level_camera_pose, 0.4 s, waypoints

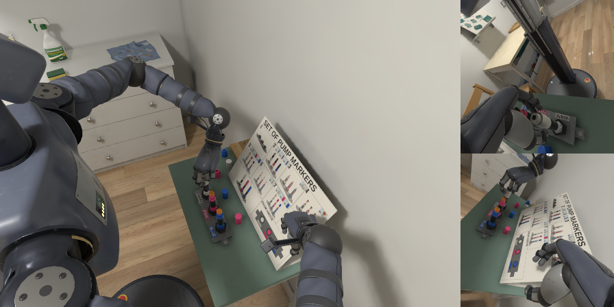R 142 727 357, 0 100 0, -8 0 100, 45, tips 15 16 124, 23 77 125, 6 77 125, -10 40 66, -22 40 60. L -111 805 637, -1 100 0, 44 0 90, 36, tips 15 -21 125, 23 -72 126, 6 -72 126, -10 -41 65, -21 -39 59. Camera 929, -2 73 68, 100 3 0
R535682339500600500492500600045t500500500i500500500m500500500r500500500l500500500 L472701409499600500544500590036t500500500i500500500m500500500r500500500l500500500

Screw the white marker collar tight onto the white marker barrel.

Rl500500499 L472701409500600501460499591036i500499500r500500501
